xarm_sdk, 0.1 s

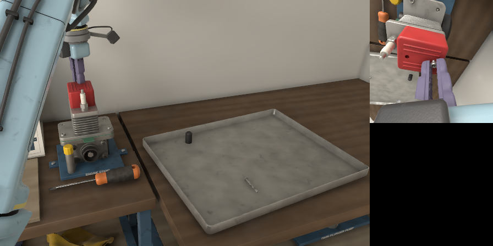R 592 -194 209, 0 0 -100, 90 43 0, 7. Base. Camera -201 -146 507, 81 -33 -48, -36 -93 3
arm.set_servo_cartesian([591.7, -194.2, 209.1, -179.8, 0.1, 115.7])
arm.set_gripper_position(88)
base.move(0.0, 0.0, 0.0)

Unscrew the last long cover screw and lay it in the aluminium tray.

arm.set_servo_cartesian([591.7, -193.6, 228.5, -179.8, 0.0, 115.5])
arm.set_gripper_position(0)
